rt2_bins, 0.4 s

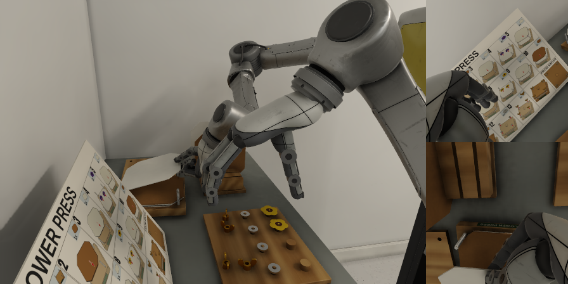R 661 -178 126, 83 -50 -26, -21 17 -96, 0, tips 18 44 134, 19 57 135, 7 49 68, -11 47 60. L 519 218 257, 0 0 -100, -100 0 0, 104, tips 9 10 133, 25 -112 135, 6 -113 135, -11 -113 131. Base. Camera 599 571 454, -5 -94 -33, -100 5 2

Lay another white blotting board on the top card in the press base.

0 127 128 91 132 107 129 255 128 128 128 128 128 128 128 128 128 128 128 128 128 128 128 128 128 128 0 128 128 128 128 128 128 128 128 128 128 128 128 128 128 128
